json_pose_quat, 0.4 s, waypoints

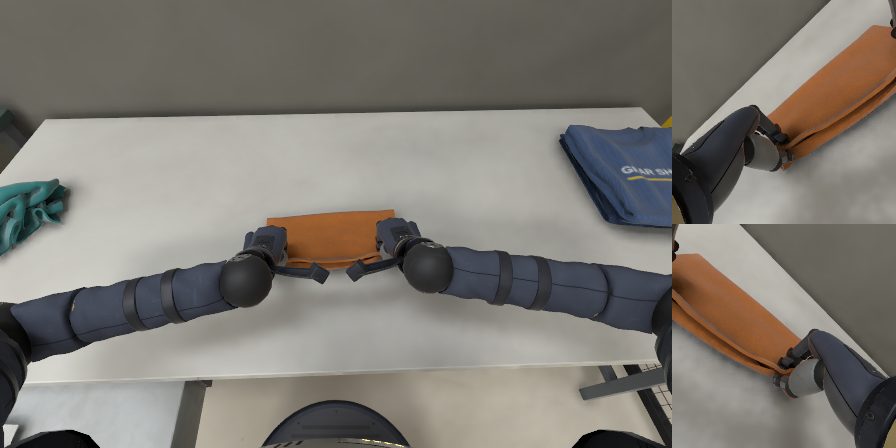R 472 -101 826, 16 1 -99, 98 15 16, 2, tips 16 34 125, 21 52 126, 4 51 126, -13 47 122, -27 49 109. L 455 114 826, 16 1 -99, -99 -1 -16, 3, tips 15 -34 126, 20 -52 126, 4 -53 126, -13 -48 122, -28 -49 110. Base. Head 0 54. Camera 123 0 1408, 59 0 -81, 0 -100 0
{"right": {"position": [0.472, -0.101, 0.826], "rotation": [0.057, 0.650, 0.756, 0.058], "gripper": 0.002, "thumb": [0.016, 0.034, 0.125], "index": [0.021, 0.052, 0.126], "middle": [0.004, 0.051, 0.126], "ring": [-0.013, 0.047, 0.122], "little": [-0.027, 0.049, 0.109]}, "left": {"position": [0.455, 0.114, 0.826], "rotation": [0.060, -0.708, 0.701, -0.053], "gripper": 0.003, "thumb": [0.015, -0.034, 0.126], "index": [0.020, -0.052, 0.126], "middle": [0.004, -0.053, 0.126], "ring": [-0.013, -0.048, 0.122], "little": [-0.028, -0.049, 0.110]}, "base": [0.000, 0.000, 0.000], "head": [0.000, 0.942]}

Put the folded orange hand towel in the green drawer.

{"right": {"position": [0.480, -0.102, 0.861], "rotation": [0.051, 0.653, 0.754, 0.049], "gripper": 0.000, "thumb": [0.020, 0.073, 0.104], "index": [0.018, 0.027, 0.114], "middle": [0.005, 0.037, 0.119], "ring": [-0.013, 0.047, 0.121]}, "left": {"position": [0.462, 0.115, 0.863], "rotation": [0.054, -0.709, 0.702, -0.047], "gripper": 0.000, "thumb": [0.020, -0.077, 0.103], "index": [0.018, -0.028, 0.114], "middle": [0.005, -0.040, 0.119]}, "head": [0.000, 0.940]}
